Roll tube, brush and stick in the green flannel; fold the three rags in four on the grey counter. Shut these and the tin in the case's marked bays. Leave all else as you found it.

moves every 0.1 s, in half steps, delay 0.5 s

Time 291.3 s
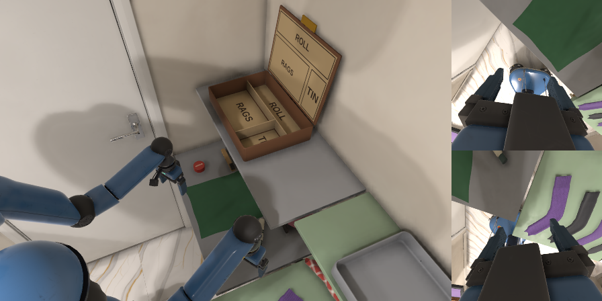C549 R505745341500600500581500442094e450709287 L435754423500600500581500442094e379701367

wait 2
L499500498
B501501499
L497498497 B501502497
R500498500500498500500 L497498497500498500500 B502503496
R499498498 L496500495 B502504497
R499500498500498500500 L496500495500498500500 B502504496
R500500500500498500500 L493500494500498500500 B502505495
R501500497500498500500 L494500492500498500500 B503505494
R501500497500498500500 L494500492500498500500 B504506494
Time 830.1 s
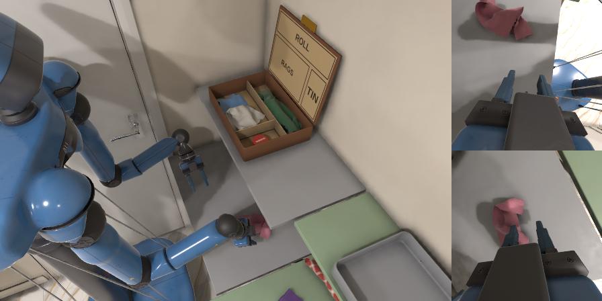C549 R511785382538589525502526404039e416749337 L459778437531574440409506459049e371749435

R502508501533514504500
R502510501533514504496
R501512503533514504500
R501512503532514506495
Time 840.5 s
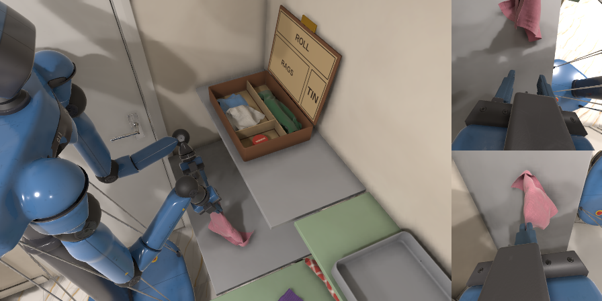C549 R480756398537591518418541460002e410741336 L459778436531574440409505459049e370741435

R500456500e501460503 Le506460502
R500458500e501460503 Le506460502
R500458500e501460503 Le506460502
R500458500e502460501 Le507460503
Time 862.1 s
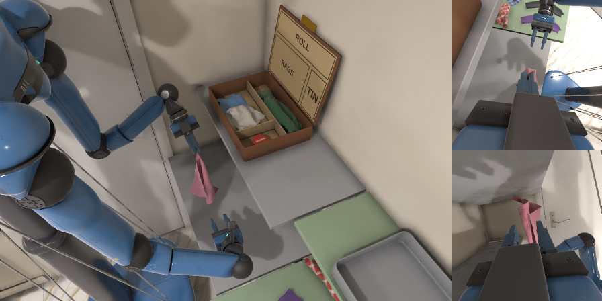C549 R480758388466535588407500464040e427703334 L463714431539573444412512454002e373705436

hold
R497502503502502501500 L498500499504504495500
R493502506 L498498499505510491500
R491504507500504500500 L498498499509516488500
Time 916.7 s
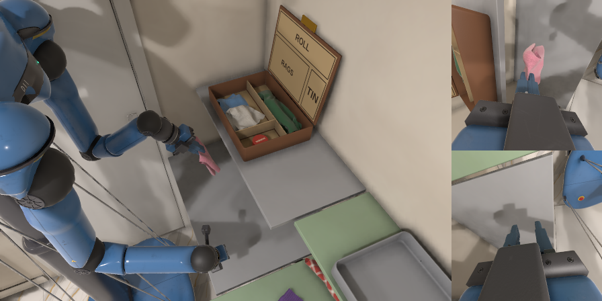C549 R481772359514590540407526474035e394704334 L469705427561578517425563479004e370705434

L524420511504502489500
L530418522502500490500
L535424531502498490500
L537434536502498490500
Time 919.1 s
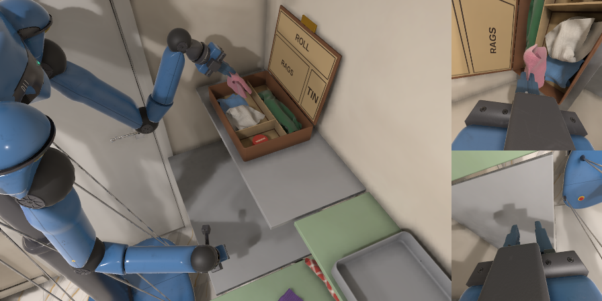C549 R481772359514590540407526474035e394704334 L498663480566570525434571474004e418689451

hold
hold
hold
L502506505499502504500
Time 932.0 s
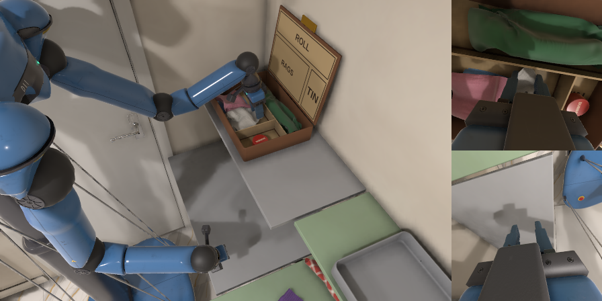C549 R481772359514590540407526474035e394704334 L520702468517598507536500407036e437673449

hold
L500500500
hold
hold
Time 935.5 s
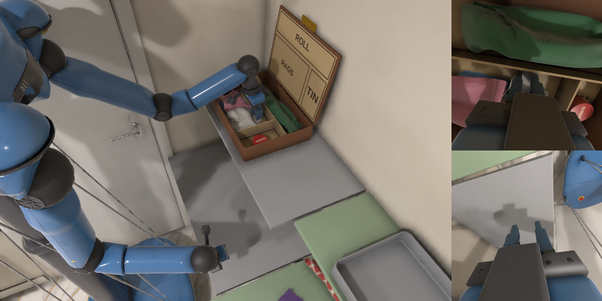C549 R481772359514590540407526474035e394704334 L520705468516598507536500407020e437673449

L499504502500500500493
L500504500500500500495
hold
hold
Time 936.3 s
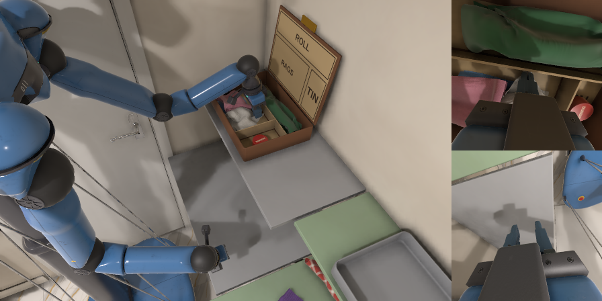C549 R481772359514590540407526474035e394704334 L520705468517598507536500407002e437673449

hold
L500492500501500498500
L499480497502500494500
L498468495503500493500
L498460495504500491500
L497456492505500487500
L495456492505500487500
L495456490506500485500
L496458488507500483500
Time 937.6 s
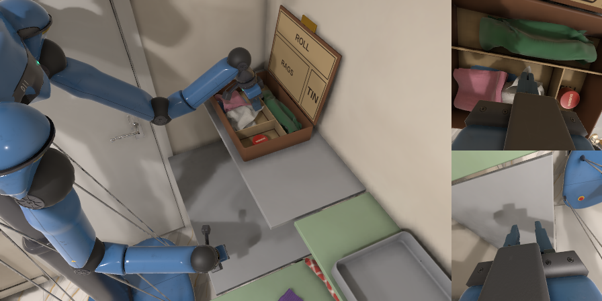C549 R481772359514590540407526474035e394704334 L520692466529595511536500407002e435676447

L492458486507500483500
L492458486507500483500
L492458486507502483500
L490458487507500483500
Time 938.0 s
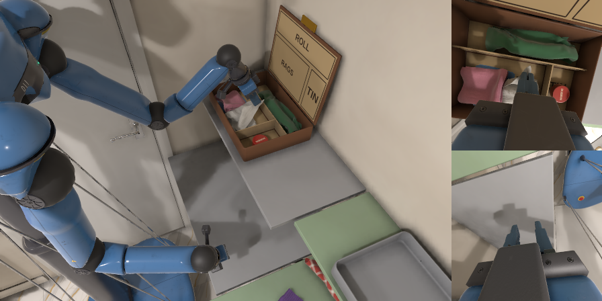C549 R481772359514590540407526474035e394704334 L518683463541590516536500407002e432679444

L489458489507500483500
L490460487507500481500
L490464487507500483500
L489468489505500487500
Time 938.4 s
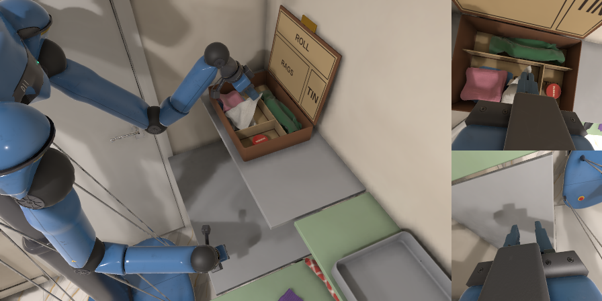C549 R481772359514590540407526474035e394704334 L517674460552583520536500407002e430681442

L492474493504500491500
L495482496503500493500
hold
hold
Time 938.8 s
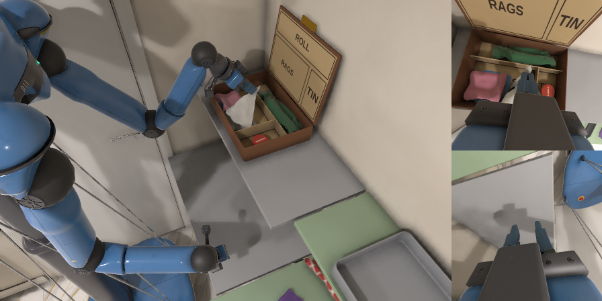C549 R481772359514590540407526474035e394704334 L514665457563574524536500407002e428683439

hold
hold
hold
hold
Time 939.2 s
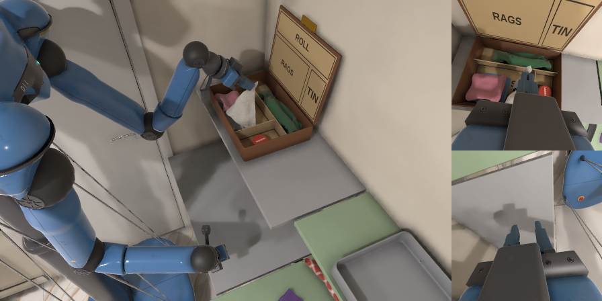C549 R481772359514590540407526474035e394704334 L513660456568569526536500407002e426684438

hold
L500496500
L501482498502502494500
L501464496504502491500
L500450494505504487500
L499442491507504483500
L501446487508504479500
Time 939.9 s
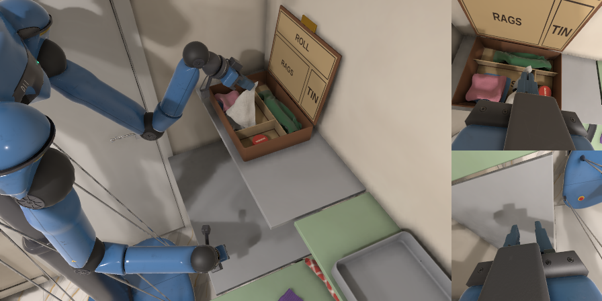C549 R481772359514590540407526474035e394704334 L513660456568569526536500407002e426685438

L499456485505506481500
L495474481504506484500
L492488477504508489500
L486496469503510493500
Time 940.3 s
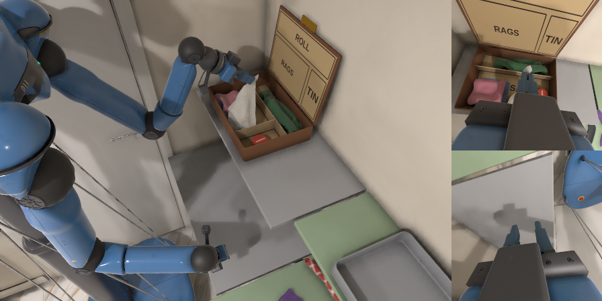C549 R481772359514590540407526474035e394704334 L513652455574562527534500406002e428683437

L480498462502510494500
L477500461501508496500
L476500463499508497500
L479500470499506497500
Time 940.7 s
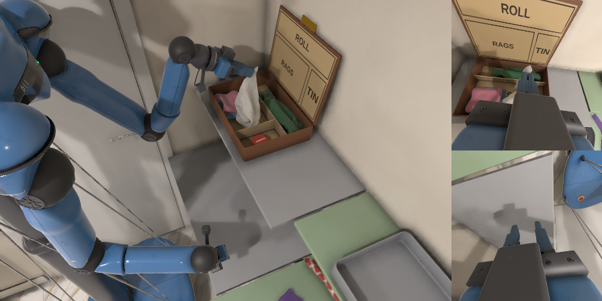C549 R481772359514590540407526474035e394704334 L513644451582551526530500405002e427684436

L486500480501504498500
L493500491
hold
L500500500
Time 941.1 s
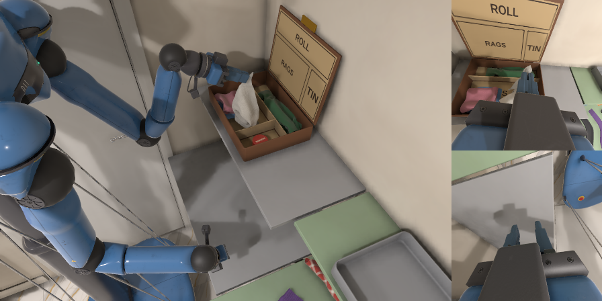C549 R481772359514590540407526474035e394704334 L508643443586547521524500403002e423687433

hold
hold
hold
hold
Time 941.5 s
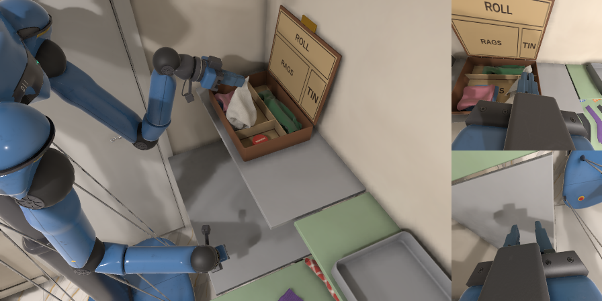C549 R481772359514590540407526474035e394704334 L506643440587546519521500402002e421689431

L502482490501504496500
L504464480501510492500
L502448468501514486500
L500438461501516481500
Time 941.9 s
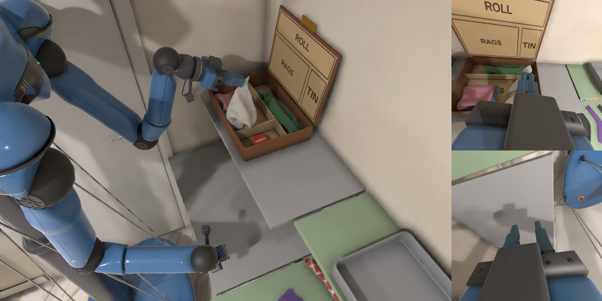C549 R481772359514590540407526474035e394704334 L506643440586547519521500402002e421689431

L496442455501516481500
L493452452503516482500
L492470450502518484500
L488486448501518487500
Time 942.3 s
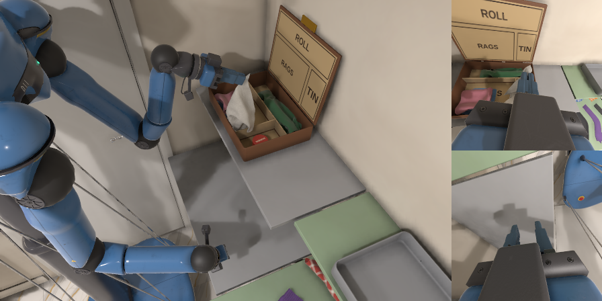C549 R481772359514590540407526474035e394704334 L506638437589543515517500401002e423687430

L482496441500520494500
L475500437499520497500
L469502430500522500500
L467502431500522500500
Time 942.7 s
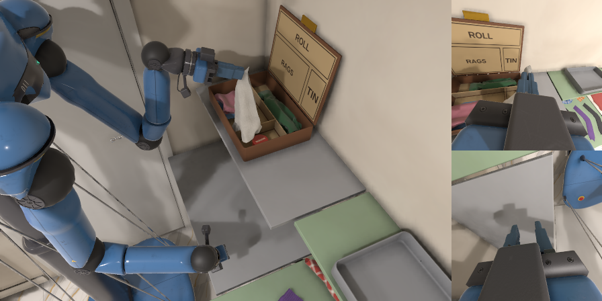C549 R481772359514590540407526474035e394704334 L505627427595530504504500400002e425685428

L465504435501520498500
L463504441501520498500
L465510448501518503500
L467516457502512507500
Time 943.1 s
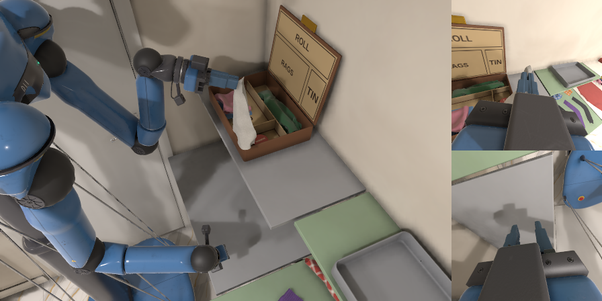C549 R481772359514590540407526474035e394704334 L501626413596525490490500401002e422687424

L470528461503508510500
L471538463502508511500
L470550467502508511500
L470558471505506510500
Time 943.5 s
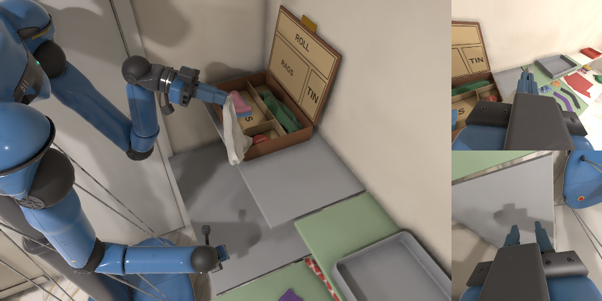C549 R481772359514590540407526474035e394704334 L493627399594525476475501403002e418689420

L473560476505504510500
L477554482503504510500
L484542487502504507500
L488530491500504504500
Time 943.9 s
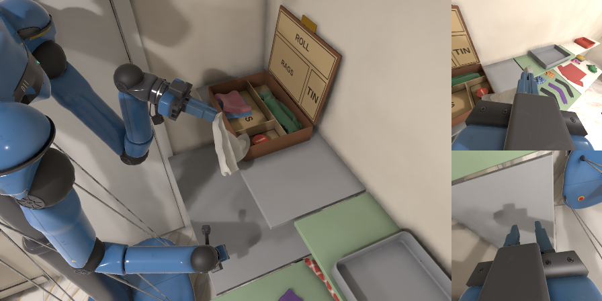C549 R481772359514590540407526474035e394704334 L486634391590532470468500405002e413691417

L495516496501502503500
hold
hold
hold
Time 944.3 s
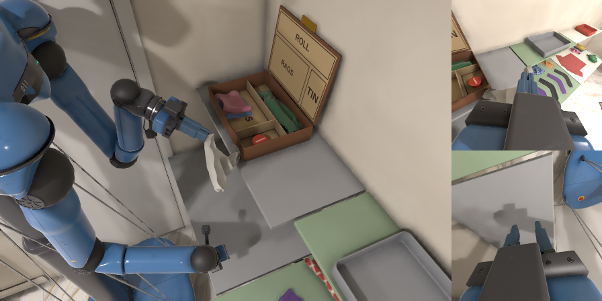C549 R481772359514590540407526474035e394704334 L481647386586539468465500406002e403697418

hold
hold
hold
hold
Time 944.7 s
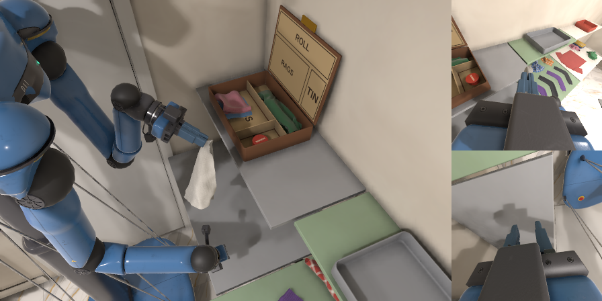C549 R481772359514590540407526474035e394704334 L480650385585541467464500407002e400698419

hold
hold
R501496503505498504500 L495520507500498504500
R501494503510498506500 L490542513502494511500
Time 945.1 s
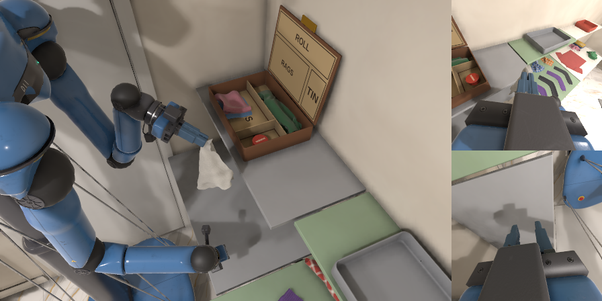C549 R481772359514590540407526474035e394704334 L480650385585541467464500407002e400698419

R500492504513498510500 L486562518504492517500
R502490507516498513500 L484574524505490519500
R504488506518496514500 L483578528505488521500
R502488505519496512500 L482576530507488522500
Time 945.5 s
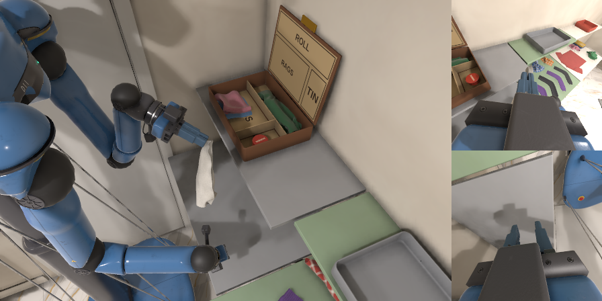C549 R481772359513590541407526474035e394704334 L480650385585541468464500407002e400698419

R502486505519498512500 L483572532507488522500
R502486507518496514500 L483570534507488522500
R502488507518496514500 L483566534505488521500
R503486508518496514500 L483562534505488519500
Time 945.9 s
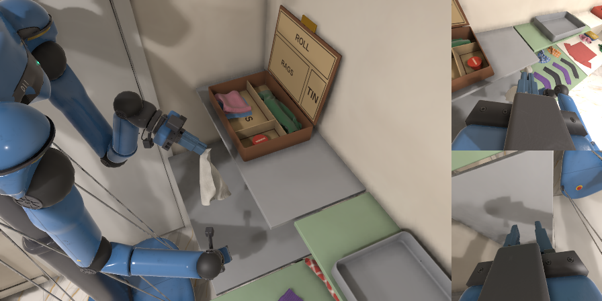C549 R481770360505586551405521475035e398705334 L477664390581553475471499404002e392701423

R503484510520496514500 L483558538503484520500
R501484513522494515500 L484556541501482520500
R499484519523492513500 L484554541501482520500
R496484526523492513500 L484552541501480520500
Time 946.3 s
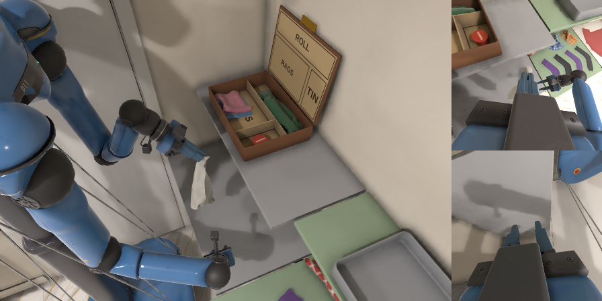C549 R482767362496578563404515475035e405705334 L473681397573566485480499402002e385703427

R493482534522492515500 L483550543499480519500
R492480538524492516500 L482548547499480519500
R490480541525492514500 L484544547499480519500
R490482543523494513500 L486540548499480519500
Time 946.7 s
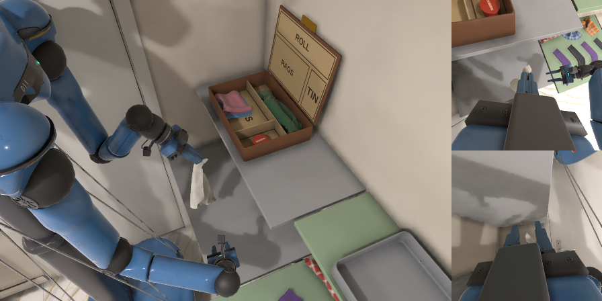C549 R482764364486566574404509473035e413705333 L469694406564577494492499400002e379704430

R491482539521494512500 L486534546500482517500
R493484536517494511500 L487528540501486515500
R494488528513496510500 L490520531500488511500
R495492519510498506500 L494514521502492507500
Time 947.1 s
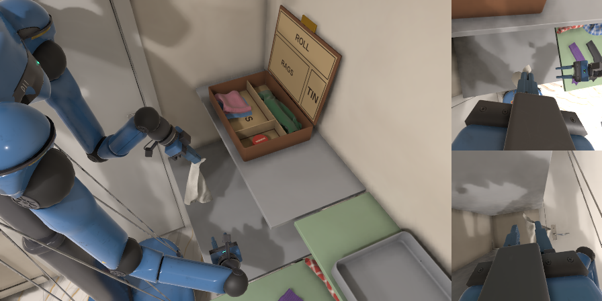C549 R481760372474549583405504469035e420704332 L466705415552585502507498400002e376705432

R496496509 L496506509500496504500
hold
hold
hold
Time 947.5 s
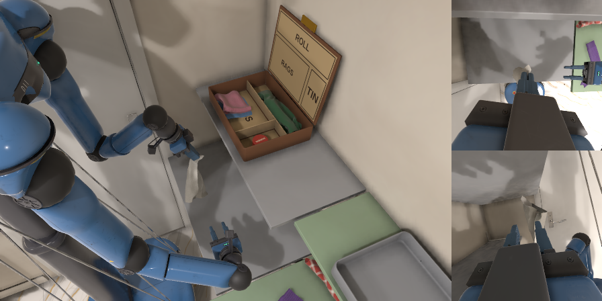C549 R479756380467534588407500464035e425703333 L463712425540591507520499402002e375705433

hold
hold
hold
hold
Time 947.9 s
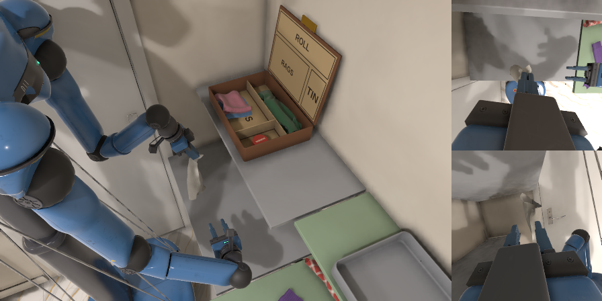C549 R478756382466530589407500464035e426703333 L462713427538592509523500403002e375705433

hold
hold
hold
hold
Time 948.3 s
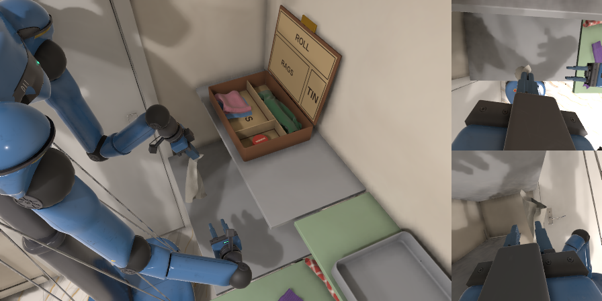C549 R478756382466530589407500464035e426703333 L462713427538592509523500403002e375705433

hold
hold
hold
hold
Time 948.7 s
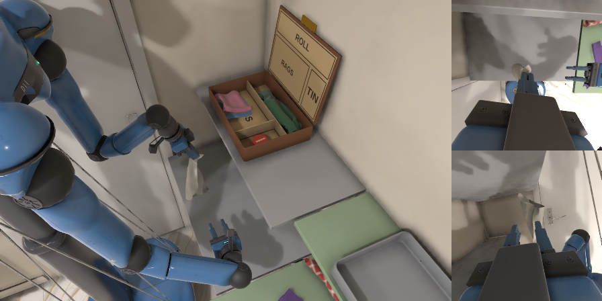C549 R478756382466530589407500464035e426703333 L462713427538592509523500403002e375705433

hold
hold
hold
hold
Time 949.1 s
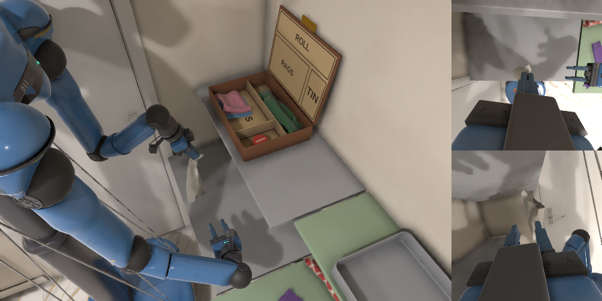C549 R478756382466530589407500464035e426703333 L462713427538592509523500403002e375705433

hold
hold
hold
hold
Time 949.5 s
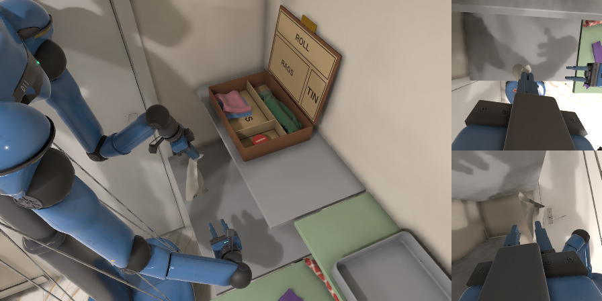C549 R478756382466530589407500464035e426703333 L462713427538592509523500403002e375705433

hold
hold
hold
hold
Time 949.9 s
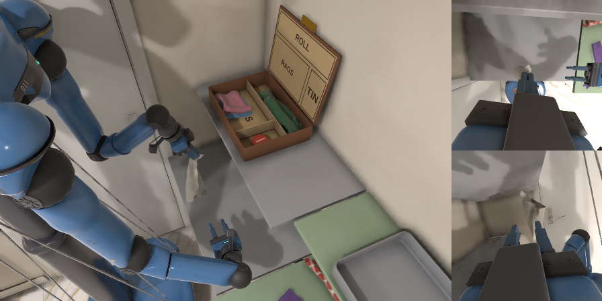C549 R478756382466530589407500464035e426703333 L462713427538592509523500403002e375705433

hold
hold
hold
hold
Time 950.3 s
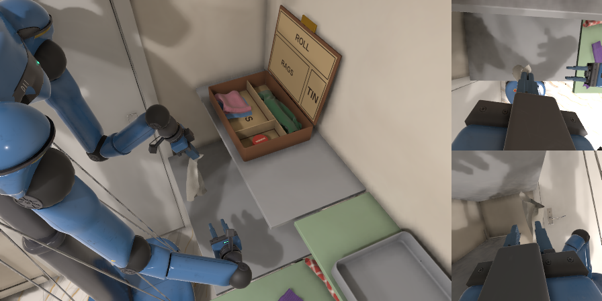C549 R478756382466530589407500464035e426703333 L462713427538592509523500403002e375705433

hold
hold
L499498502501506498500
L499498502501514498500
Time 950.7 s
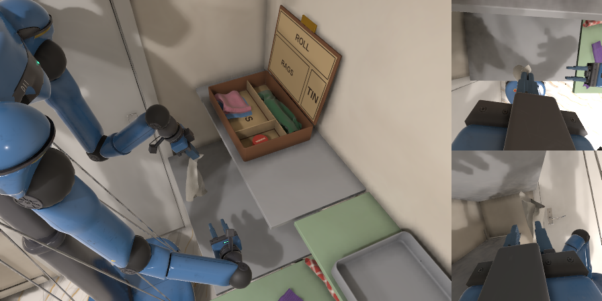C549 R478756382466530589407500464035e426703333 L462713427538592509523500403002e375705433

L499498502499522497500
L499496502499528497500
L499496504501530498500
L499496502501530496500
L499498502500530496500
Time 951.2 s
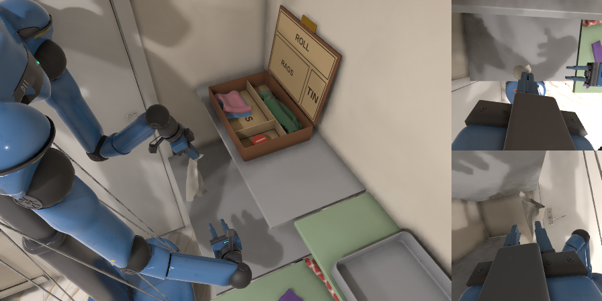C549 R478756382466530589407500464035e426703333 L462713427538592508521500402002e375705433

L499498502499532497500
L499498502501532498500
L499498502501530496500
L499498502500530496500
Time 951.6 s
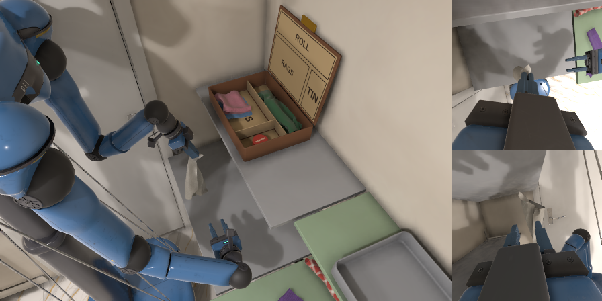C549 R478756382466530589407500464035e426703333 L462713428541591500501500400002e373705434

L499498502500530496500
L499498502500530494500
L499498502501530492500
L499500502501528492500
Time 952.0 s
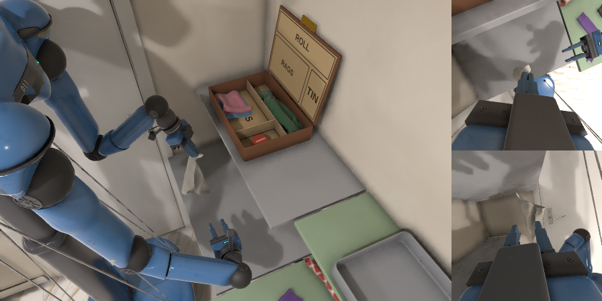C549 R478756382466530589407500464035e426703333 L462712428542590490477500403002e372705434

L499500502501528492500
L499498502499530491500
L499498502499530491500
L501500503501528492500
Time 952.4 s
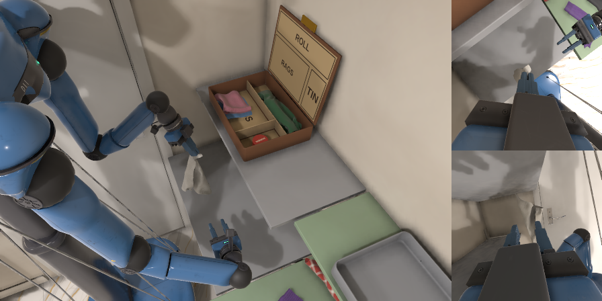C549 R478756382466530589407500464035e426703333 L462712428542589481456501410002e372705435

L501500503501528492500
L499500502501530492500
L499500502501530492500
L499500502500526494500
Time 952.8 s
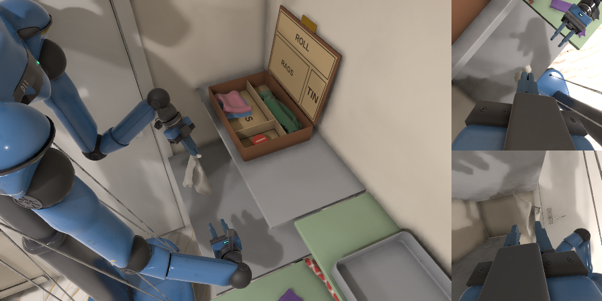C549 R478756382466530589407500464035e426703333 L462712429542586471437505423002e371705435

L500500500500522496500
L500500500500518496500
L500500500500512496500
L500500500501506498500
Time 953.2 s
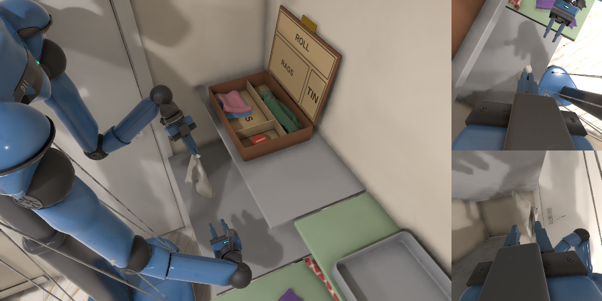C549 R478756382466530589407500464035e426703333 L462712429540583462422510439002e372705435

hold
hold
hold
hold
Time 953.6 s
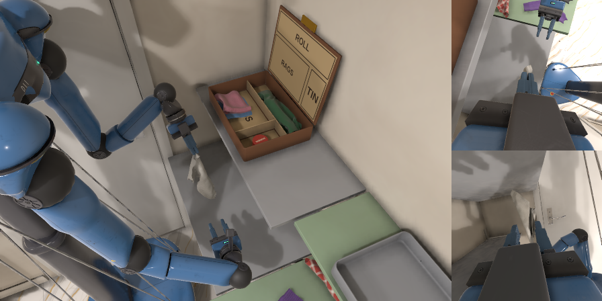C549 R478756382466531589407500464035e426703333 L462712429537582456413514453002e375705436

hold
hold
hold
hold
hold
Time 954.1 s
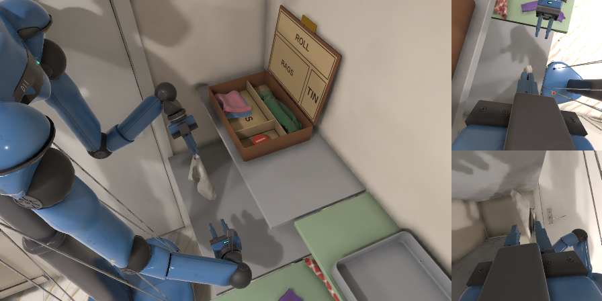C549 R478756382466530589407500464035e426703333 L462712430536582455412515456002e375705436

hold
hold
hold
hold
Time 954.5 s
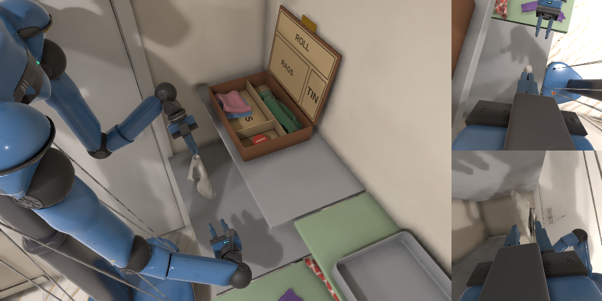C549 R478756382466530589407500464035e426703333 L462712430536582455412515456002e375705436

R489500511500502500500
R479500522502504501497
R468502533502508501500
R463504539502512501500 L497500501
R461504545504514501500
R463504546504514500495
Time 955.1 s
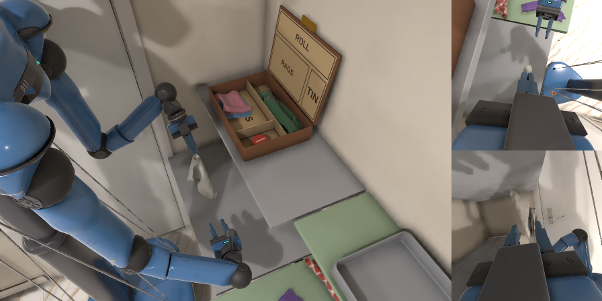C549 R478756382466530589407500464035e426703333 L462712430536582455412515455002e375705436

R465506546504512500500
R467506547504512501500
R470506549504512501500
R472506549504510501500
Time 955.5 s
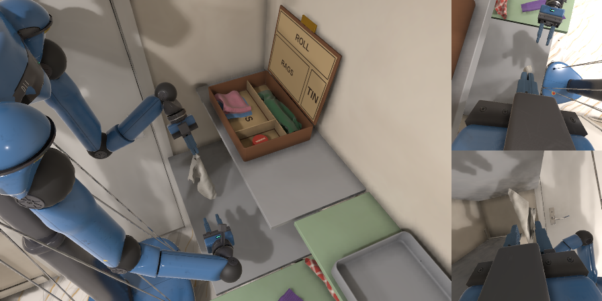C549 R472756389471530591405500469034e417705334 L462712430536582455412515456002e375705436

R474508550502508501500
R474510550502508501497
R476510546502508501500
R480508540
